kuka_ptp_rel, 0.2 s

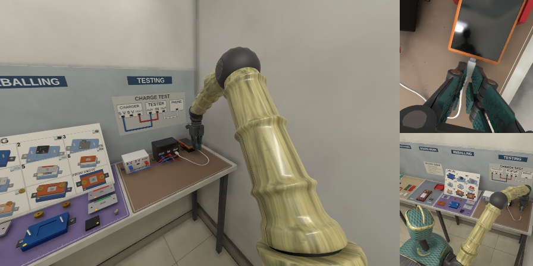R joints 140 16 -13 76 -5 -61 -19, 831 -516 56, -1 0 -100, 2 -100 0, 11. Torso joints 409. Base. Camera 126 -53 475, 77 -53 -36, -57 -82 0

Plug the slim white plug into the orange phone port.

PTP_REL {A1 -0.65, A2 0.05, A3 0.28, A4 -1.07, A5 0.16, A6 -0.51, A7 -0.01}
GRIP(0.1)
